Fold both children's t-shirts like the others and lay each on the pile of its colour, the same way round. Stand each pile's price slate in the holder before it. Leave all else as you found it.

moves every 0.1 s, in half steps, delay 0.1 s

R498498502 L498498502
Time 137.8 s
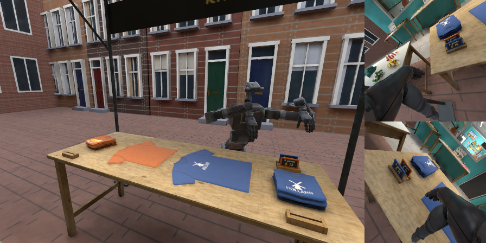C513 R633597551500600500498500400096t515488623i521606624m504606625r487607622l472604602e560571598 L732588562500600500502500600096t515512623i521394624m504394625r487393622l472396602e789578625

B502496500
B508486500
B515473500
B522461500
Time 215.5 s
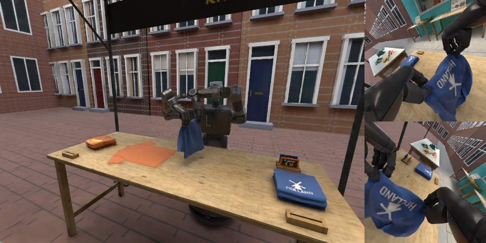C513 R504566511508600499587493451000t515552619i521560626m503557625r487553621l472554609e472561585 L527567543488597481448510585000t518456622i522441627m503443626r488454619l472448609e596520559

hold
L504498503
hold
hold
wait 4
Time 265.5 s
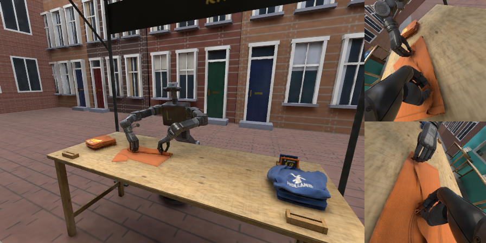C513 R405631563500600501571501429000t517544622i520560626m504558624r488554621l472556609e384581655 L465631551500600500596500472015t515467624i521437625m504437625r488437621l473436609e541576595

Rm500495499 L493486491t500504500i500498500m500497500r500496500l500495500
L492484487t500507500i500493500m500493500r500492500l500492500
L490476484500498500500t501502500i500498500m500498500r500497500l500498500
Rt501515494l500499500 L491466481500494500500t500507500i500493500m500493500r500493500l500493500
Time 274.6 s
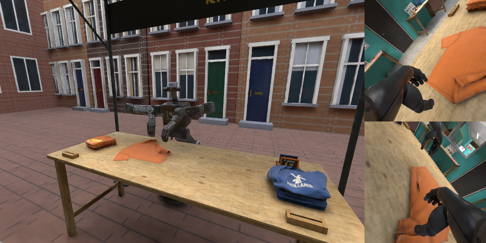C513 R433614611499600491506491401071t515504624i521590625m504590625r488591622l472592608e362562678 L474603544500600500573500569049t515485624i521421625m504421625r488420621l472418609e557551603

R503482478496530499500t500498500i500502500m500502500r500502500l500502499 L508498503500480500500
R501482478496530499500t500498500i500502500m500502500r500502500 L508498501500482500500
R503480476494530501500t500498500i500502500r500502500l500502499 L506496501498484500500
R503482476494530501500t500498500i500502500m500502500r500502500 L504496501498484500500
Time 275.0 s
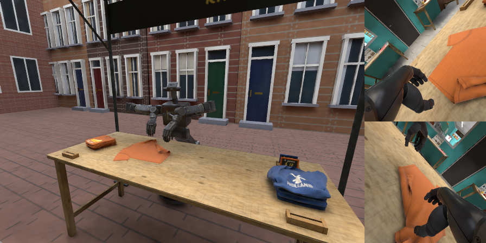C513 R433611606497599489484488402076t515501624i521592625m504593625r488593622l473592608e367561671 L475603543500600500563500578049t515485624i521421625m504421625r488420621l472418609e558550604

R503482478496530499500t500498500i500502500l499504498 L504498503500486498500
R501484480496526499500r500501500 L504498503500490498500
R500488488496516499500 L502496502500494500500
hold
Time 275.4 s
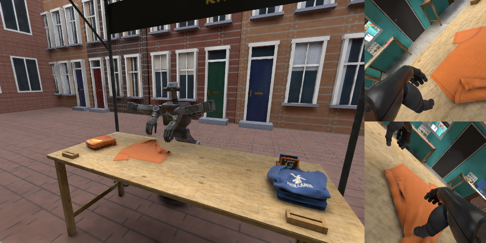C513 R434608602495599487468486406079t515500624i521594625m504594625r488594622l473592608e372559666 L476603543500600500557500582049t515485624i521421625m504421625r488420621l472418609e558549604

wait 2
R500498502
hold
L499498504
hold
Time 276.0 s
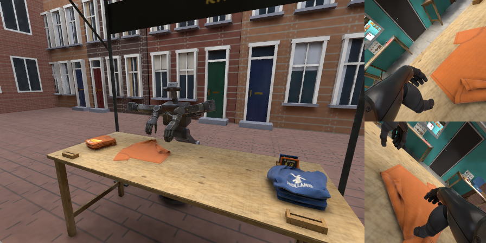C513 R434608601495599486467486407079t515499624i521594625m504594625r488594622l473592608e372559666 L476603544500600500557500582049t515485624i521421625m504421625r488420621l472418609e558549604

hold
hold
B503503500
B511511501
B522523501
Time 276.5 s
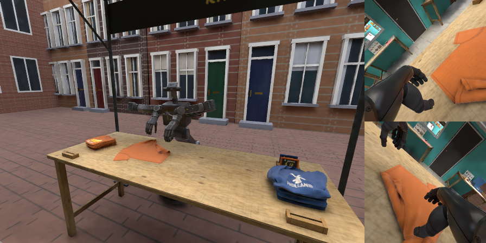C513 R435607599496599486467485407079t515499624i521594625m504594625r488594622l473592608e373559663 L477602541500600499556500583049t515485624i521421625m504421625r488420621l472418609e559549602

B532533501
B538539502
L503502494 B537538503
B532533502
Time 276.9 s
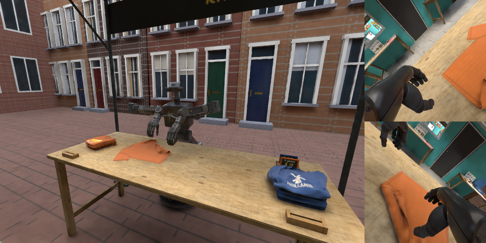C513 R443608578495599487468486406079t515499624i521594625m504594625r488595622l473592608e381559643 L486604521500600500556500583049t515485624i521421625m504421625r488420621l472418609e566549583

B522522501
B511511500
hold
hold
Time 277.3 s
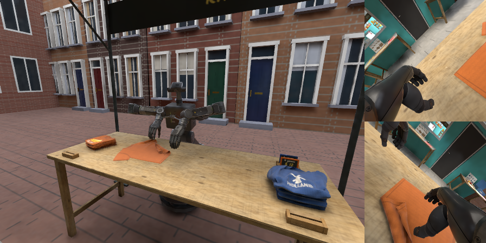C513 R446608572495599486468485406079t515499624i521594625m504594625r488595622l473592608e384559636 L488602514500600500556500583049t515485624i521421625m504421625r488420621l472418609e570548575

hold
hold
hold
hold
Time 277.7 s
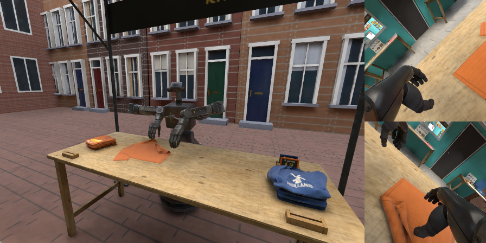C513 R446608571495599486468486406079t515499624i521594625m504594625r488595622l473592608e384559635 L489603514500600500556500583049t515485624i521421625m504421625r488420621l472418609e570549575

hold
hold
hold
hold
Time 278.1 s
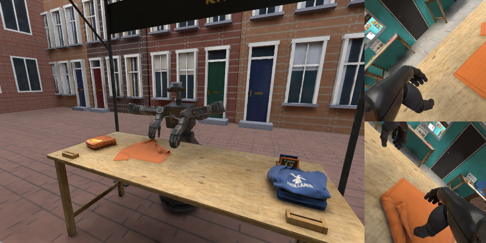C513 R446608572495599486468485406079t515499624i521594625m504594625r488595622l473592608e384559635 L488603514500600500556500583049t515485624i521421625m504421625r488420621l472418609e570549575

R503498496500504500500
R507500493498510502500i500499500
R511502491498514502500
R512504490498516502500t500501500m500499500r500499500l499503499
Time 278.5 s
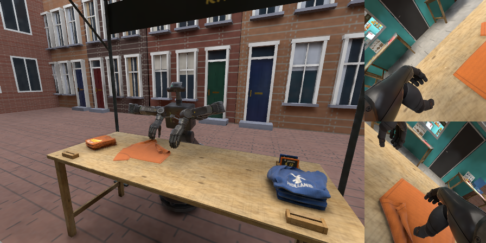C513 R447608570494599486463484409079t515499624i521594625m504594625r488595622l473592608e387559633 L489603514500600500556500583049t515485624i521421625m504421625r488420621l472418609e570549575

R512506488498518502500
R512510488496520501500t500502500l500502499
R512514488496522501500t500501500i500499500
R510516487496524501500t500501500i499500500r500499500
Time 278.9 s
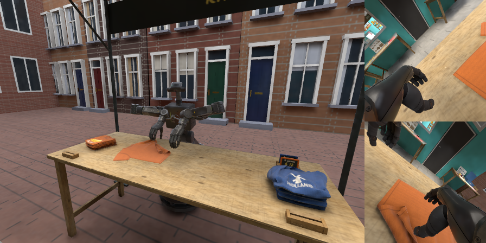C513 R450611567491598485451482415077t515501624i521593625m504593625r488594622l473594607e394560627 L489603514500600500556500583049t515485624i521421625m504421625r488420621l472418609e570549575

R510520487495524503500i500499500m500499500
R510524487495524503500t500501500i500501500m500499500r500499500l500499501
R508528489497522504500i500498500m500499500r500499500l500498501e540514475
R505528491498522502500m500499500l500499501e533514480
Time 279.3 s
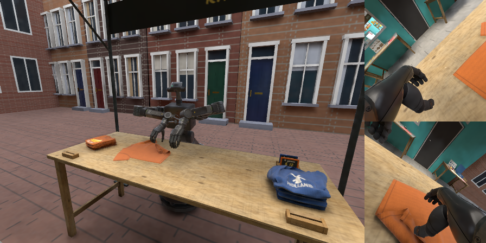C513 R452616564486598484437479425076t515502624i521593625m504592625r488593622l473594608e402563622 L489603514500600500556500583049t515485624i521421625m504421625r488420621l472418609e570549575

R503530492496520501500
R501532494496518501500
R501538496498514502500
R501542496498510502500
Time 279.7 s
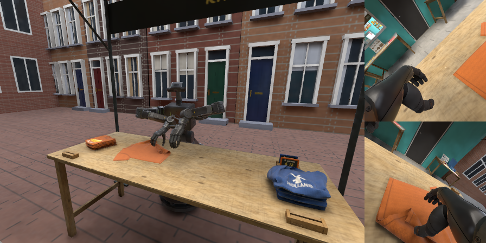C513 R452624562483597485428477435075t515502624i521591625m504592625r488592622l473592608e407568619 L489603514500600500556500583049t515485624i521421625m504421625r488420621l472418609e570549575

R500544498498506502500
R500538498498506502500
R500524502
R500506502
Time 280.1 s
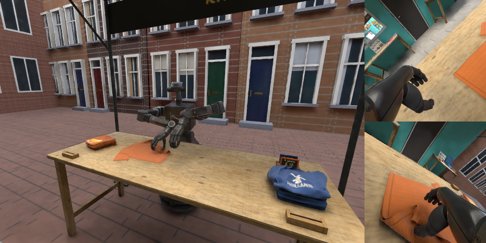C513 R452631561481597484426476437075t515502624i521591625m504592625r488592622l473592608e410573617 L488603514500600500556500583049t515485624i521421625m504421625r488420621l472418609e570549575

hold
Rt500504500i500498500m500497500r500497500l500497501
Rt500506500i500495500m500495500r500495500l500495501
Rt500506500m500495500r500495500
Rt500505500i500495500m500495500r500495500
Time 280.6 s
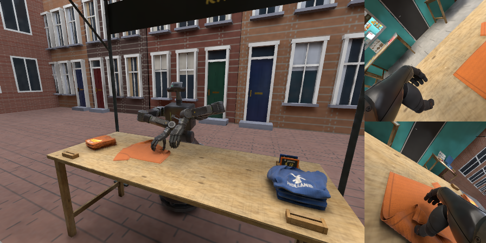C513 R452631561481597484426476437067t515506624i521588625m504588625r488589622l473586610e410573617 L488603514500600500556500583049t515485624i521421625m504421625r488420621l472418609e570549575

Rt500504500i500498500m500499500r500494500l499499499
Rt500512500i500495500m500497500r500494500l499500499
Rt500503500i500499500m500499500r500497500l499503498
Rt500509500i500494500m500496500r500496500l499500498
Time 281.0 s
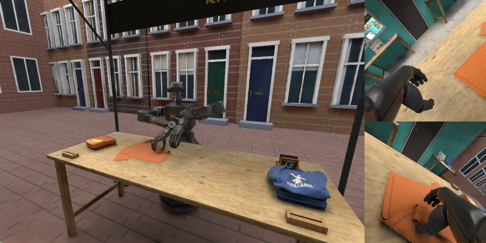C513 R452631561481597484426476437053t515515624i521583625m504584625r488582622l474581611e410573617 L489603514500600500556500583049t515485624i521421625m504421625r488420621l472418609e570549575

Rt500501500i500496500m500496500r500496500l499505498
Ri500495500m500495500l499498498
Rt500499500i500497500m500495500l499500499
Rt500507499i500496499m500499499r500497500l500494500
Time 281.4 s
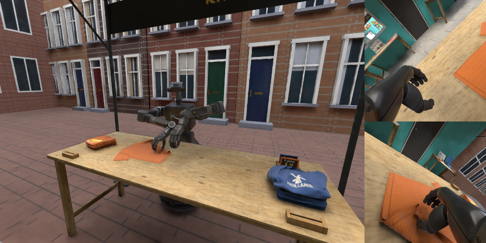C513 R452631561481597484426476437047t515517624i521578625m504579625r488578622l472581609e410573617 L489603514500600500556500583049t515485624i521421625m504421625r488420621l472418609e570549575

Rt500501500i500498500m500498500r500498500l500499500
Rt500504500i500495500m500495500r500495500l500496500
Rt500502500m500496500r500495500l500496500
Rt500503500i500495500m500495500r500495500
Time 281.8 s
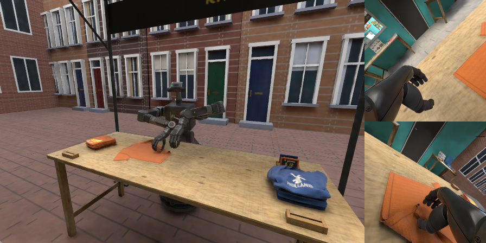C513 R452631561481597484426476437040t515520624i521574625m504576625r488574622l472578609e410573617 L489603514500600500556500583049t515485624i521421625m504421625r488420621l472418609e570549575

Rt500503500i500496500m500495500r500497500l500496500
Rl500496500
Rt500503500m500499500r500496500l500494500
Rt501512498i500494499m500498500r500495500l500494500
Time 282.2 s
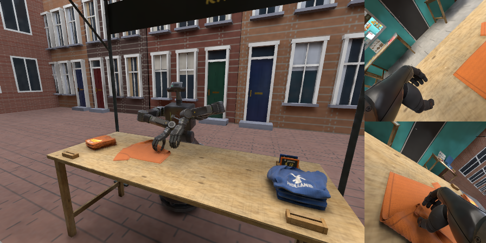C513 R452631561481597484426476437031t515524624i520569625m504570625r488570622l472571609e410573617 L489603514500600500556500583049t515485624i521421625m504421625r488420621l472418609e570549575

Rt500503500i501497500m500496500r500497500l500498500
Rt499502500i501496500r500495500l500495500
Rt499500501i500497501m500495500
Ri500496500m500495500
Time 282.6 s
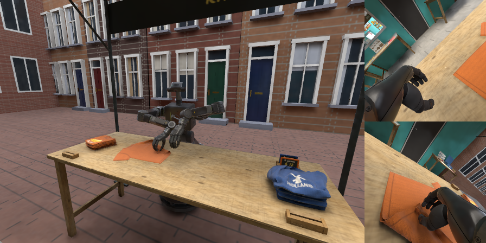C513 R452631561481597484426476437021t515529624i521565625m504566625r488564622l472565609e410573617 L489603514500600500556500583049t515485624i521421625m504421625r488420621l472418609e570549575

Rt500503500
Rt500504499i500497499m500499500r500495500l500496500
Rt500501500i500499500m500499500r500499500l501500500
Rt500504499i500498500m500499500r500496500l500496500
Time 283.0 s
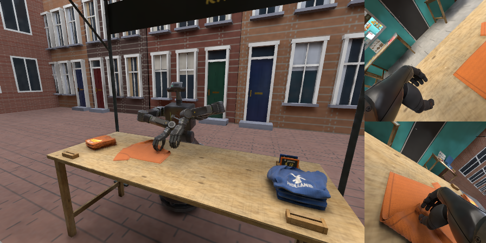C513 R452631561481597484426476437015t515532624i521561625m504563625r488560622l472563610e410573617 L489603514500600500556500583049t515485624i521421625m504421625r488420621l472418609e570549575

Rt501510497i500495499m500497499r500497500
Rt500502500i500497500m500496500r500495500l500494500
Rt500500501i500497500m500496500r500495500l500494500
Rt499498502i500498501m500496501r500495500l500494500
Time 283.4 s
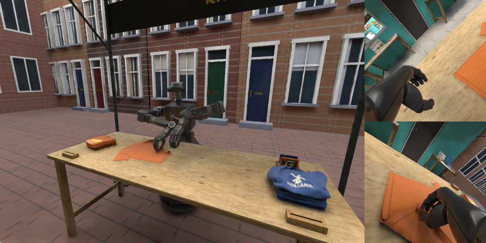C513 R452631561481597484426476437006t516537623i521558625m504559625r488556622l472558610e410573617 L489603514500600500556500583049t515485624i521421625m504421625r488420621l472418609e570549575

Rt500501501i500496500m500496500r500495500l500494500
Rt500503500i500496500m500495500r500495500l501494500
Rt500504500i500495500m500495500r500495500
Rt500504500i500496500m500495500r500496500
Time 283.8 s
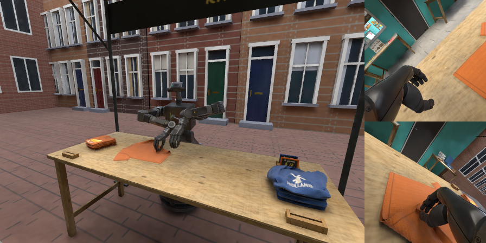C513 R452631561481597484426476437001t515537624i521554625m504554625r488550622l472551610e410573617 L489603514500600500556500583049t515485624i521421625m504421625r488420621l472418609e570549575

Rt500504501i500495500m500495500
Rt500504500i500495499m500494500
Rt500506500i500495499
Rt500508499
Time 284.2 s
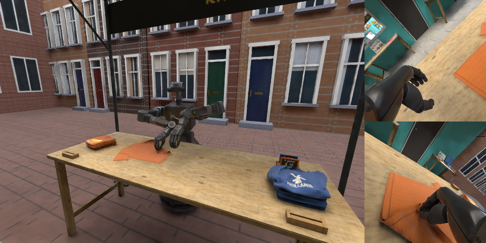C513 R452631561481597484426476437000t515539625i521550625m504549627r488547622l473549610e410573617 L489603514500600500556500583049t515485624i521421625m504421625r488420621l472418609e570549575

Ri499499500
Rt501512495i499494498m500495497
Rt503521492i498487495m500494496
Rt503527488i498484493m501493495
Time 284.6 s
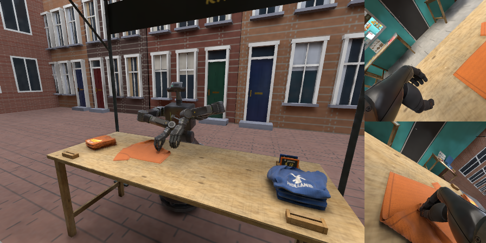C513 R452631561481597484426476437000t514542625i521550625m504547626r488547622l473549610e410573617 L489603514500600500556500583049t515485624i521421625m504421625r488420621l472418609e570549575

Rt503526489m501494496
Rt504525490
hold
hold
